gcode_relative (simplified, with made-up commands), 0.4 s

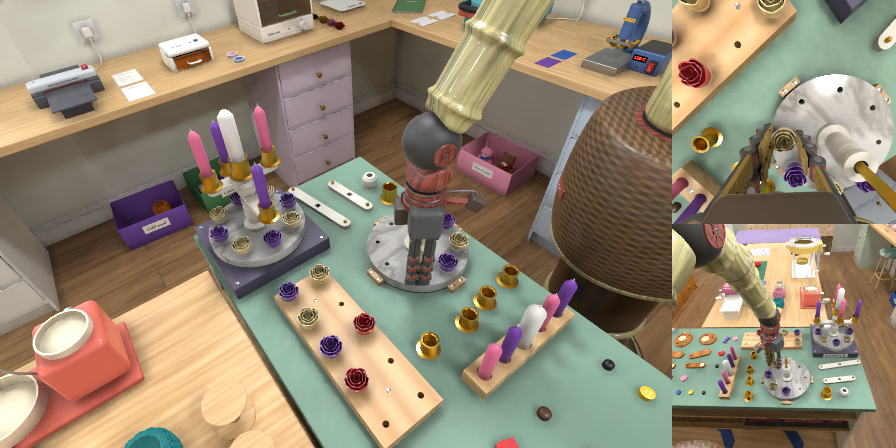R 492 328 54, 0 0 -100, 24 -97 0, 34. Camera 468 812 639, 25 -67 -70, -96 -28 -7

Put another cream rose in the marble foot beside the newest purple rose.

G91 G1 X0.3 Y0.1 Z-0.1 A0.0 B0.0 C0.0 S45.0
